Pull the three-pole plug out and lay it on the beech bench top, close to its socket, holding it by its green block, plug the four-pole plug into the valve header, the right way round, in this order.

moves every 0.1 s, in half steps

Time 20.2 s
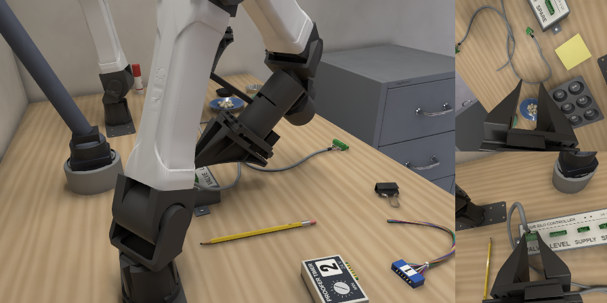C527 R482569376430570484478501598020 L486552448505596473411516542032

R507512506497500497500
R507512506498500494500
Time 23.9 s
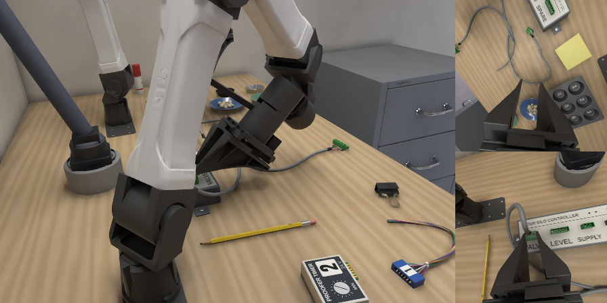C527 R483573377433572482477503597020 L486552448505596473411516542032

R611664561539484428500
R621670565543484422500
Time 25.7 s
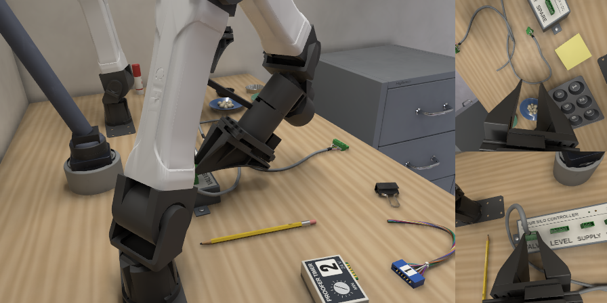C527 R482572376434573483478502598020 L486552448505596473411516542032

R497504497504498483500
R506520500508496476500
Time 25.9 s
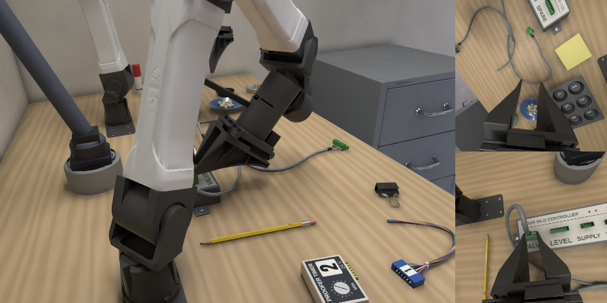C527 R482572376438577484478502598020 L486552448505596473411516542032

R517536504511494472500
R527554509510492470500
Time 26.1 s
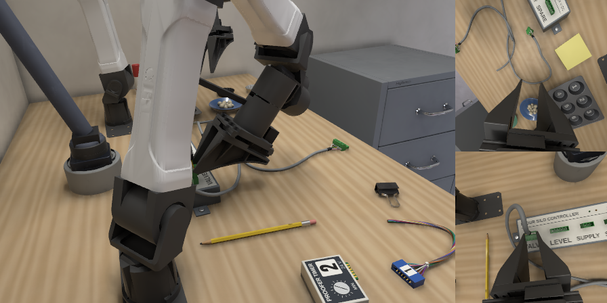C527 R482573376442580486478501598020 L486552448505596473411516542032

R536574510509490469500
R545592513508488465500
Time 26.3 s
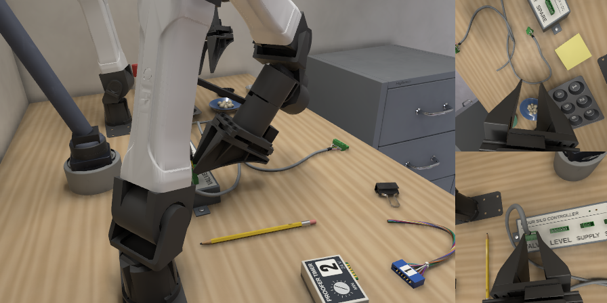C527 R483573377443581486478501598020 L486552448505596473411516542032

R555608515510486460500
R563616519512484453500
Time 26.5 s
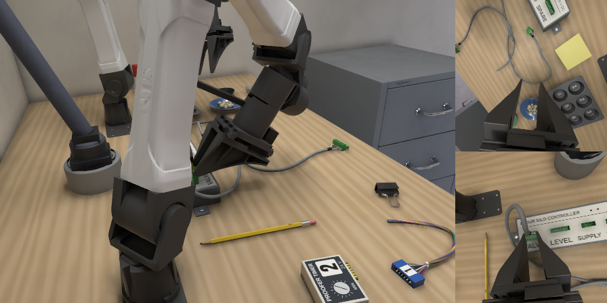C527 R483574377444581487478501598020 L486552448505596473411516542032

R567618519514484448500
R570616521515484445500
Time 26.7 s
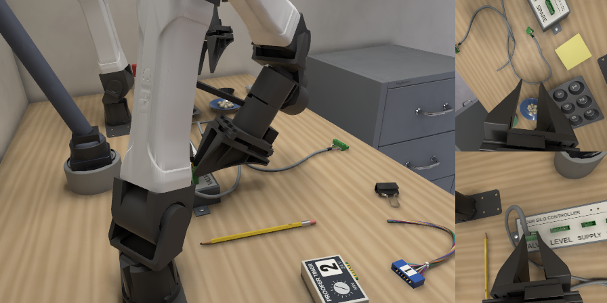C527 R483575376445582487478500598020 L486552448505596473411516542032

R575618527517482449500
R576616531515484456500
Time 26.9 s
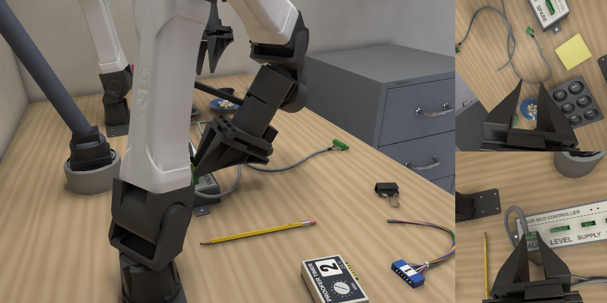C527 R483575377446583488478500598020 L486552448505596473411516542032

R560586522511486468500
R540552515507490480500
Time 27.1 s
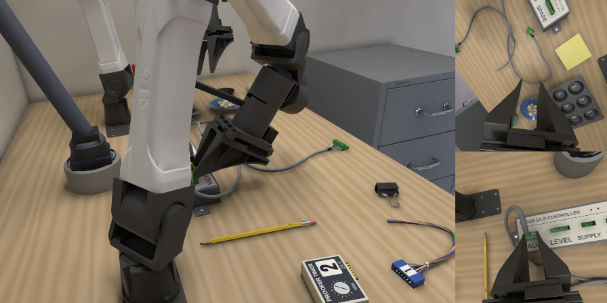C527 R483574377445582488478500598020 L486552448505596473411516542032

R520520507503496492500
R503492501500500504500
R490474497498500511500
R483460494496502517500
R481458494494504519500
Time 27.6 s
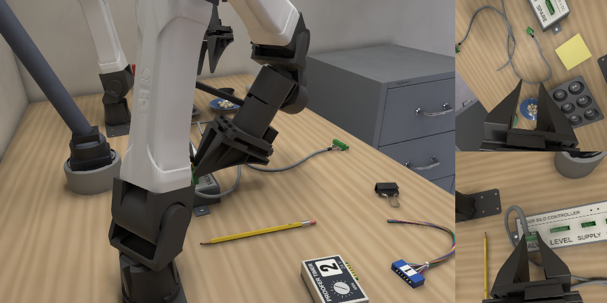C527 R482573376443581488478500598020 L486552448505596473411516542032

R481458494
hold
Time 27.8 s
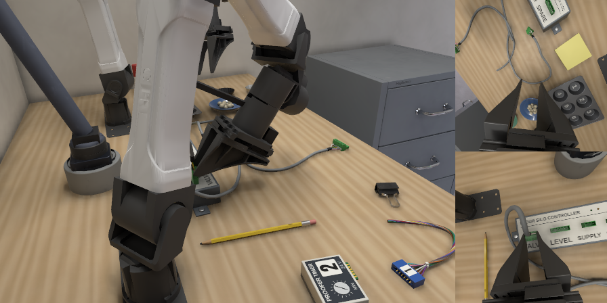C527 R482573376443581487478501598020 L486552448505596473411516542032

hold
R485474493495502510500
R490490495495502504500
R496502495496500500500
R503510497499500496518
R503512497
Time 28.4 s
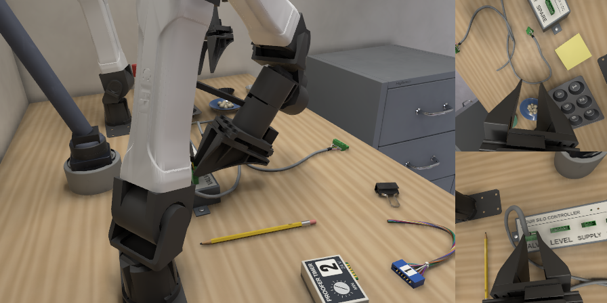C527 R483574376443581487479501598024 L486552448505596473411516542032

R501510497499498496500
hold
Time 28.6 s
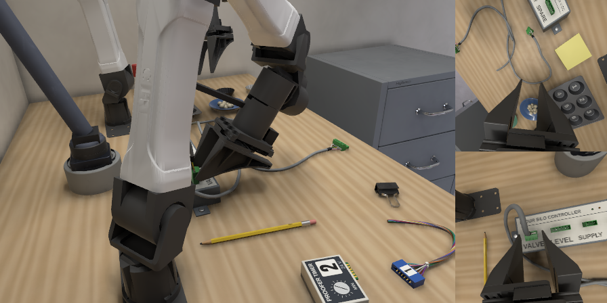C527 R483574376444582487478501598038 L486552448505596473411516542032

R504504499
R518498502
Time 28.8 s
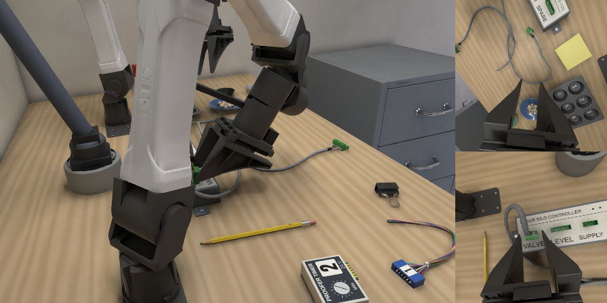C527 R483574376444582487478501598038 L486552448505596473411516542032

R535488508499498498500
R554476512507496491500
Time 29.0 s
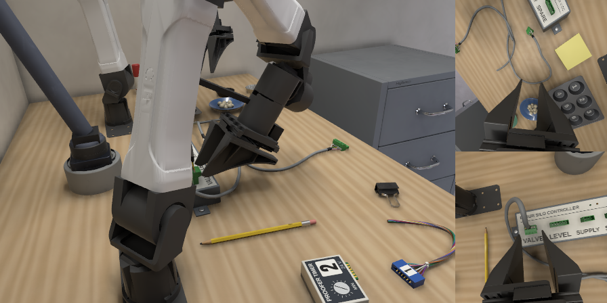C527 R487573377445583487477500597038 L486552448505596473411516542032

R566466509514494482500
R572462505522490468500
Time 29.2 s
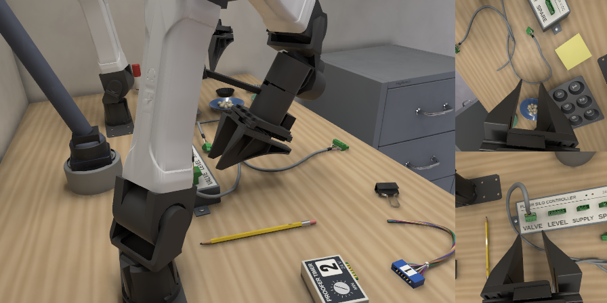C527 R493570378451587490475497597038 L486552448505596473411516542032

R575458501531486456500
R577454499531484452500
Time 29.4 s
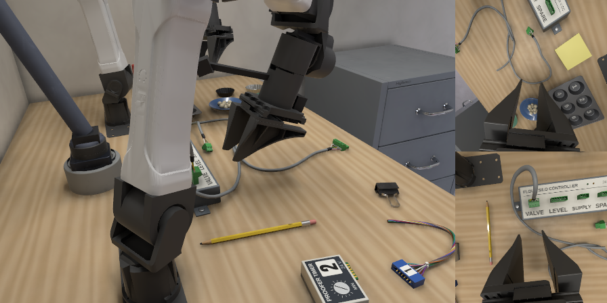C527 R500566378464593497470491595038 L486552448505596473411516542032

R582454497528484449500
R588454495523482447500
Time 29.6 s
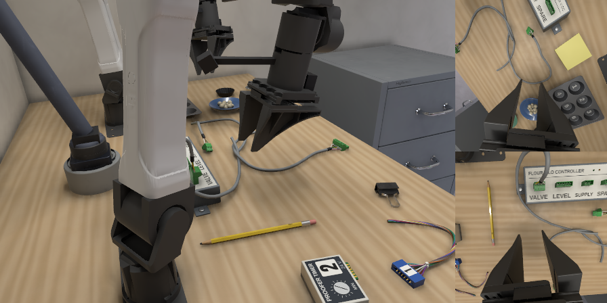C527 R507562377479598503463489592038 L486552448505596473411516542032

R590454494518482446500
R581458495513484455500
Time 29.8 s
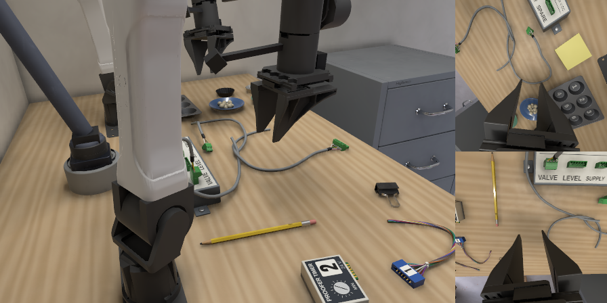C527 R515559377495600507456491589038 L486552448505596473411516542032

R567464496508488465500
R544474496504494477500
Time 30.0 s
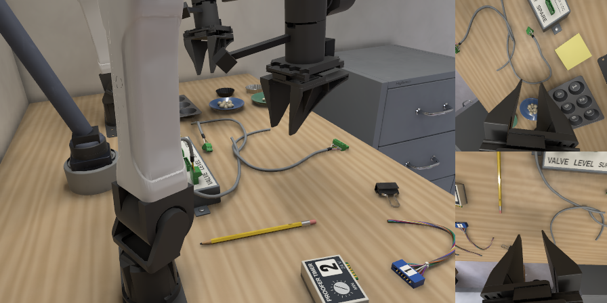C527 R520557376504600508452494588038 L486552448505596473411516542032

hold
R513488499
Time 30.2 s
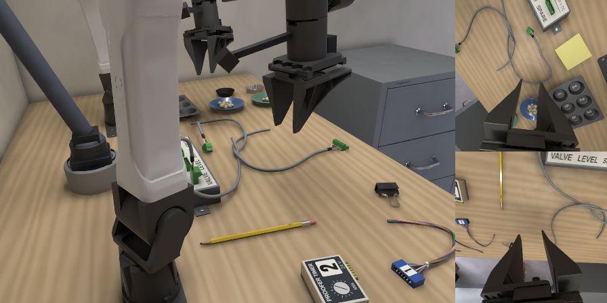C527 R521556376505600508452495587038 L486552448505596473411516542032

hold
hold
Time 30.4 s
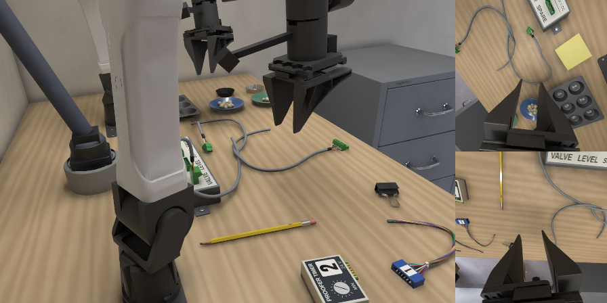C527 R521556376505600508452495587038 L486552448505596473411516542032

hold
hold
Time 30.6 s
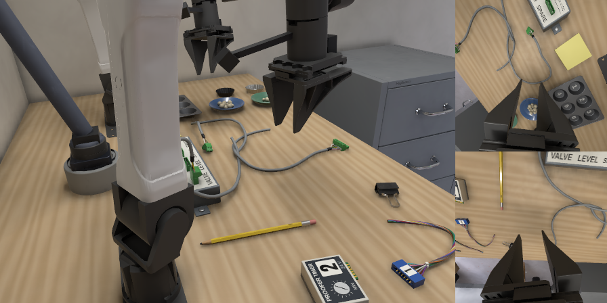C527 R521556376505600508452495587038 L486552448505596473411516542032

hold
hold
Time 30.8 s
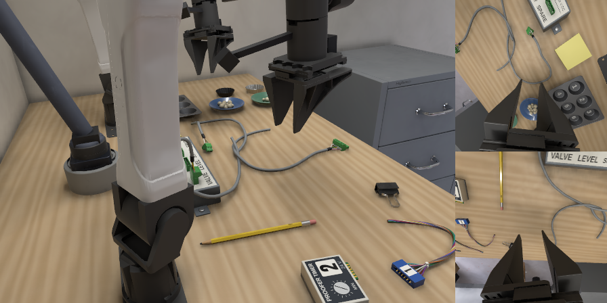C527 R521556376505600508452495587038 L486552448505596473411516542032

done
